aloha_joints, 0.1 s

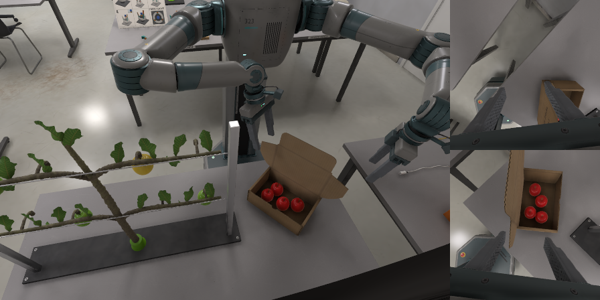R joints 92 34 -98 132 -108 72 62, 483 -53 256, 19 24 -95, 65 -76 -6, 80. L joints 88 43 -91 84 98 -87 -87, 661 281 248, -9 -13 -99, 80 -60 0, 80. Torso joints 779. Camera 1071 -288 887, -66 10 -75, 14 99 1
[1.533, 0.756, -1.585, 1.465, 1.707, -1.510, -1.512, 0.62, 1.602, 0.585, -1.707, 2.303, -1.876, 1.262, 1.075, 0.62, 0.779]

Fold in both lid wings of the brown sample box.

[1.529, 0.712, -1.563, 1.404, 1.749, -1.517, -1.476, 0.62, 1.616, 0.408, -1.684, 2.403, -1.823, 1.417, 1.473, 0.62, 0.778]
